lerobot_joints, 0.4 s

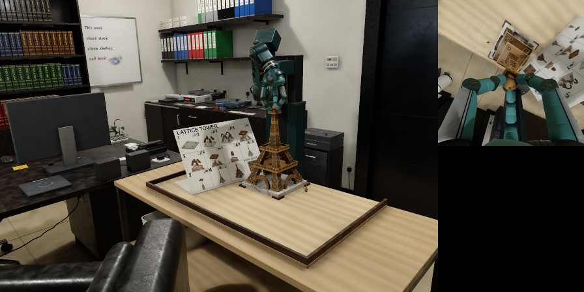R joints -36 91 52 36 -112 149, 500 387 369, -2 2 -100, 1 -100 -2, 23, tips 0 -19 152, 17 10 152, -18 10 152. Torso joints 497. Base. Camera 1635 1259 594, -65 -71 -26, -73 69 -4
{"j1.pos": -36.3, "j2.pos": 90.7, "j3.pos": 52.1, "j4.pos": 35.8, "j5.pos": -112.1, "j6.pos": 149.0, "grip.pos": 16, "thumb_x.pos": 0.0, "thumb_y.pos": -19.5, "thumb_z.pos": 151.8, "index_x.pos": 17.1, "index_y.pos": 9.9, "index_z.pos": 152.2, "middle_x.pos": -17.6, "middle_y.pos": 10.2, "middle_z.pos": 152.2, "t1.pos": 497.4, "forward.pos": 0.0, "left.pos": 0.0, "turn_left.pos": 0.0}

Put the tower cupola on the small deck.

{"j1.pos": -36.3, "j2.pos": 90.7, "j3.pos": 52.1, "j4.pos": 35.8, "j5.pos": -112.0, "j6.pos": 149.0, "grip.pos": 21, "thumb_x.pos": 0.0, "thumb_y.pos": -24.9, "thumb_z.pos": 151.9, "index_x.pos": 21.8, "index_y.pos": 12.5, "index_z.pos": 152.4, "middle_x.pos": -22.3, "middle_y.pos": 12.8, "middle_z.pos": 152.4, "t1.pos": 497.4, "forward.pos": 0.1, "left.pos": 0.0, "turn_left.pos": 0.0}
